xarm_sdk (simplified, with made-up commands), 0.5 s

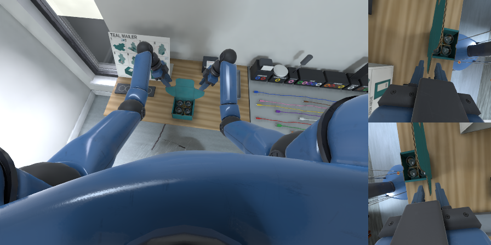R 573 -174 994, 3 43 -90, 98 -21 -6, 30. L 623 20 994, -18 -39 -90, -95 29 6, 30. Base. Camera 87 -7 1667, 37 -5 -93, -12 -99 0
right.set_servo_cartesian([573.2, -174.4, 994.1, -176.0, -25.0, 76.4])
right.set_gripper_position(275)
left.set_servo_cartesian([622.5, 20.4, 993.9, 176.3, -25.1, -105.4])
left.set_gripper_position(268)
base.move(0.0, 0.0, 0.0)

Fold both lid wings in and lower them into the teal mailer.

right.set_servo_cartesian([574.2, -162.9, 971.5, -175.5, -25.0, 76.6])
right.set_gripper_position(254)
left.set_servo_cartesian([620.4, 11.1, 971.4, 175.5, -25.3, -106.7])
left.set_gripper_position(231)
base.move(0.1, 0.0, 0.0)
